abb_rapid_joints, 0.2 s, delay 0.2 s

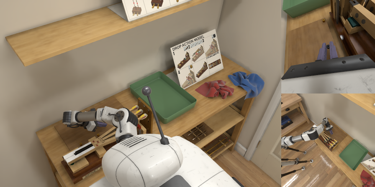R joints 37 102 -121 78 -106 100 136, 810 -215 917, -11 -77 -62, -99 13 1, 11. Torso joints 670. Base. Camera -117 219 2093, 59 -44 -68, -59 -81 1
MoveAbsJ [37.1,102.4,-121.4,78.3,-106.4,99.8,136.2], vmax, fine, tool0;
g_MoveTo 11.0;
Set_torso [669.5];
Set_base [0.0,0.0,0.0];

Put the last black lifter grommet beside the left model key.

MoveAbsJ [44.8,112.4,-117.7,90.6,-109.4,92.8,125.9], vmax, fine, tool0;
g_MoveTo 6.8;
